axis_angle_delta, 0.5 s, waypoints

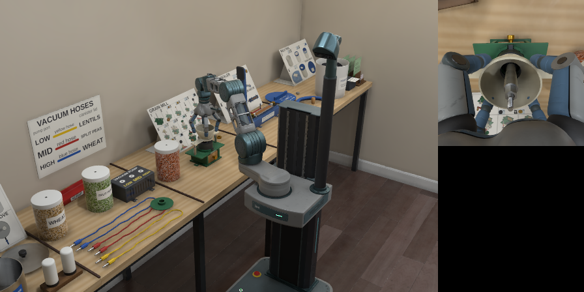R -162 -576 185, 0 0 -100, 71 -71 0, 97, tips 0 -58 157, 56 0 158, 0 58 158, -59 0 158. Base. Camera 1679 939 1280, -71 -55 -45, -61 80 -1

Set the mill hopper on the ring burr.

position: 0.0 -0.1 -1.3; gripper: 8.2; thumb: 0.0 1.6 -0.2; index: -2.4 0.2 -0.4; middle: 0.3 -2.5 -0.4; ring: 2.5 0.2 -0.4
base: 0.0 0.0 0.0
